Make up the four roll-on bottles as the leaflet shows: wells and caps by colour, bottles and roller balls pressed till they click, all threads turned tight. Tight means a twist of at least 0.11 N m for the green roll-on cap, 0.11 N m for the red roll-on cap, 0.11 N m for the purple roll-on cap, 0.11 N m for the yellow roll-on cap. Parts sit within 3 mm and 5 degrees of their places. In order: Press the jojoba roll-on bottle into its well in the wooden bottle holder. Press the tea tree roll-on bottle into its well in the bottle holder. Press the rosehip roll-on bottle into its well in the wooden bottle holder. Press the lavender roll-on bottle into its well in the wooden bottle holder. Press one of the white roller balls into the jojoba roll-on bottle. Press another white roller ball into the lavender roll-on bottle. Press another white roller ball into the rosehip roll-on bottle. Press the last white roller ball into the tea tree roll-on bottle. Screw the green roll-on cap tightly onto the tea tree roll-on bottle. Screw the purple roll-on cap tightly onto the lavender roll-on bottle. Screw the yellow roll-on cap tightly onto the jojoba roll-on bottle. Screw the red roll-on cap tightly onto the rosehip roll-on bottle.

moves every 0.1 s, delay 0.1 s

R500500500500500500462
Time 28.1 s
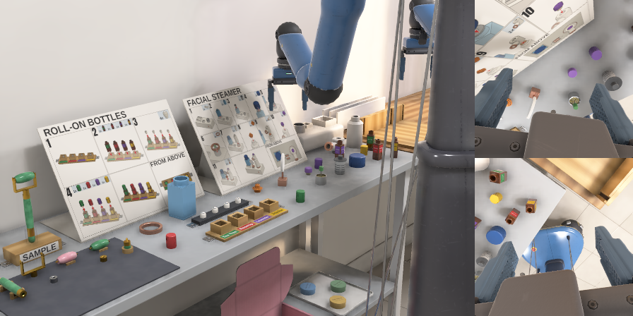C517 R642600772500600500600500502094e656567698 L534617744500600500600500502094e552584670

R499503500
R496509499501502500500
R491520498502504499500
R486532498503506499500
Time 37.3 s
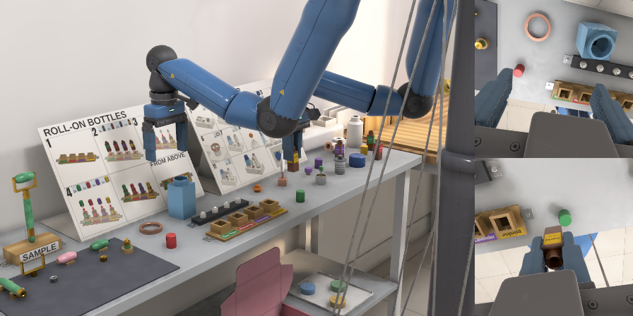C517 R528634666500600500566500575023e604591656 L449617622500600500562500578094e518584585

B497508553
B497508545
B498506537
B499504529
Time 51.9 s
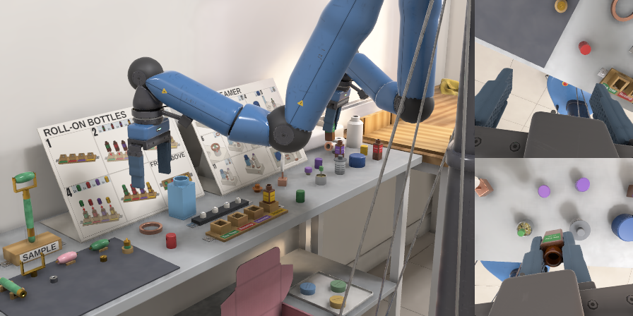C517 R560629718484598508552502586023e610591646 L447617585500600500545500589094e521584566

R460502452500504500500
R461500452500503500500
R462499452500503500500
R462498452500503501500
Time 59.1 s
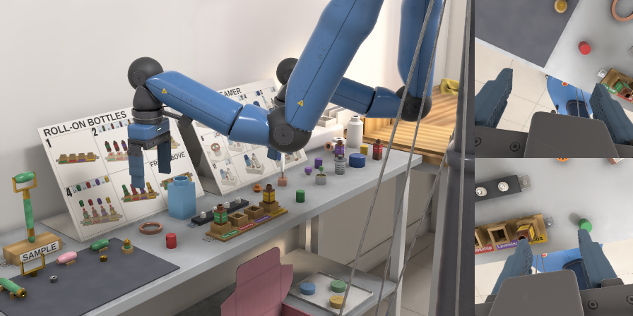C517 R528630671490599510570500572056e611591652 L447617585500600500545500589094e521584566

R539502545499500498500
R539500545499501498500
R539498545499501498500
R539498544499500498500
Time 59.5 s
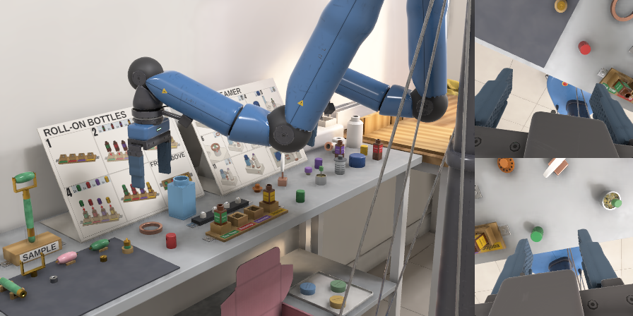C517 R544630690492600506570501571056e616591646 L447617585500600500545500589094e521584566

R539498545499500498500
R539499545499501498500
R539500545500501498500
R540503545500500498500
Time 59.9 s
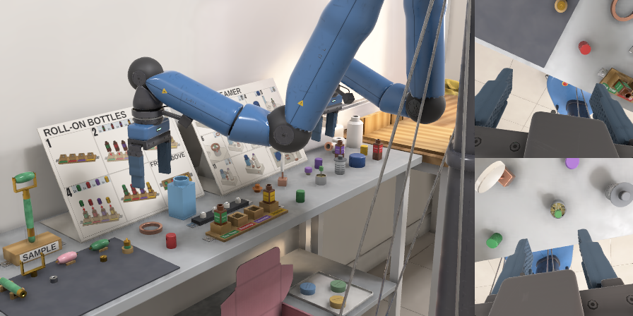C517 R561629709494600504570501571056e610591645 L447617585500600500545500589094e521584566

R540505545499500498500
R540507544499500498500
R540509544500501498500
R540510544500501498500
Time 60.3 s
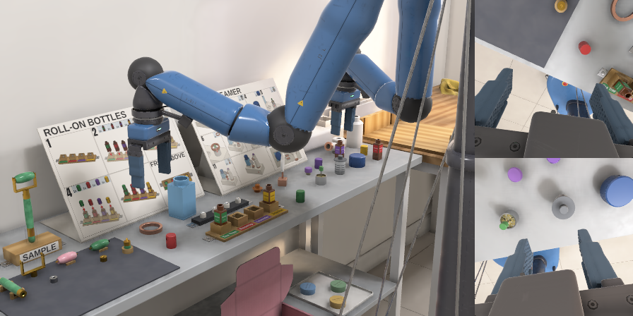C517 R578632728496600502570501571056e605591654 L447617585500600500545500589094e521584566

R539511544499500498500
R539513544499500498500
R539514544
R538515542500501498500
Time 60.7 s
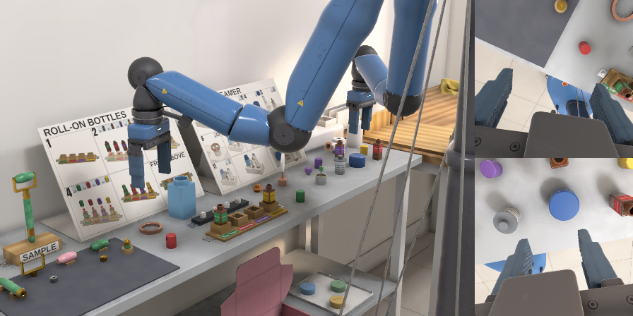C517 R595637747498600501571501571056e604590670 L447617585500600500545500589094e521584566

R535516538
R529516532500500498500
R521514523
R512512514
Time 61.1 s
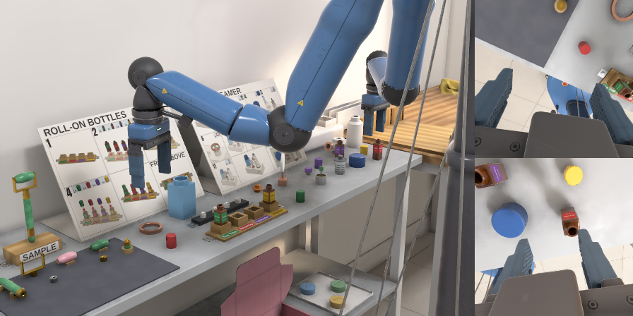C517 R609644762500600500571500570056e606587683 L447617586500600500545500589094e521584566

R506508507
R502503502
hold
R500500500
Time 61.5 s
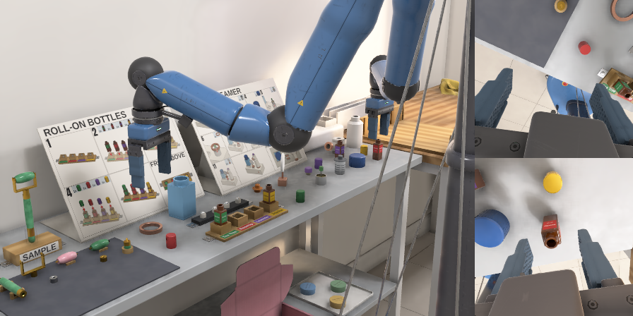C517 R611647764500600500571500570056e607586684 L447617586500600500545500589094e521584566

hold
R500501500
R500503499
R500505499
R500505499
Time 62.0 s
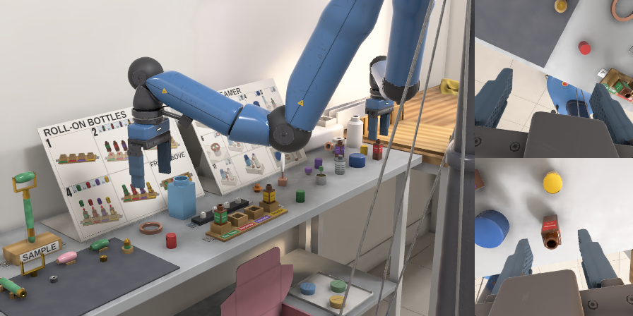C517 R611648764500600500571500570056e607586684 L447617586500600500545500589094e521584566

R500505499
R500505499
R500505499
R500506498
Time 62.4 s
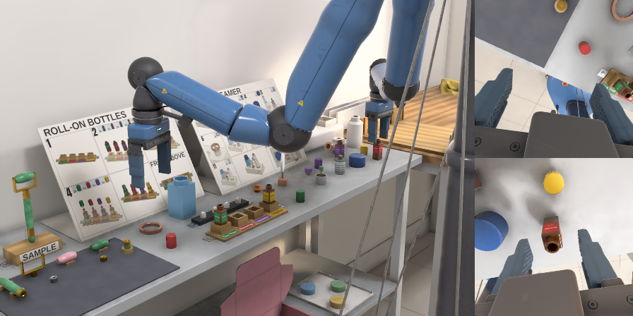C517 R611650764500600500571500570056e607586684 L447617585500600500545500589094e521584566

R500506498
R500505499
R500505499
R500505499
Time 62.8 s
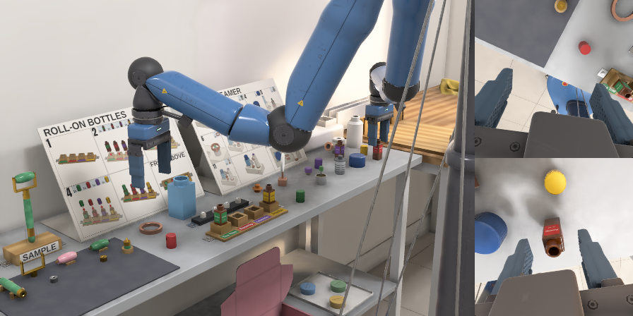C517 R611652763500600500571500570056e607586684 L447617585500600500545500589094e521584566

R500505500
R500505500
R500505500
R500505500
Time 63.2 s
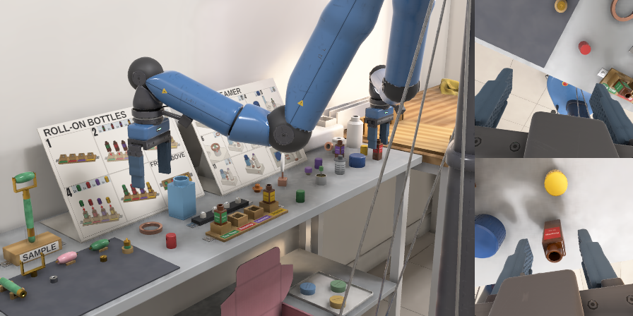C517 R611655763500600500571500570056e607586684 L447617585500600500545500589094e521584566

R500505500
R500506500
R500506500
R500504500
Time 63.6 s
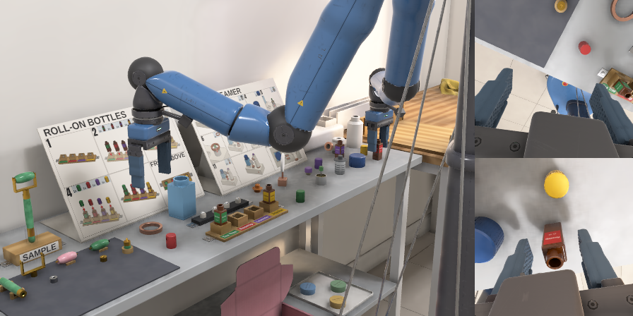C517 R611658763500600500571500570056e607586684 L447617585500600500545500589094e521584566

hold
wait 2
R500500499500500500460
R500500499500500500460
R500499500500500500460
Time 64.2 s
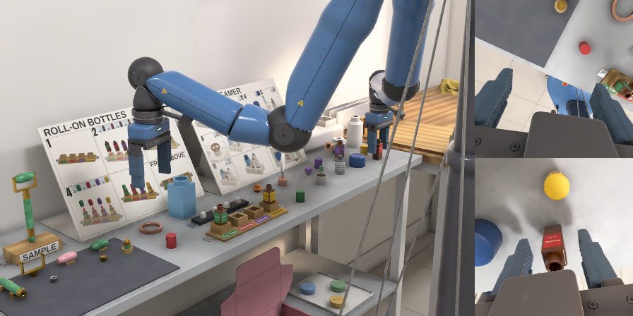C517 R611658763500600500571500570056e607586684 L447617585500600500545500589094e521584566

hold
R500500500500500500460
R500500500500500500468
hold
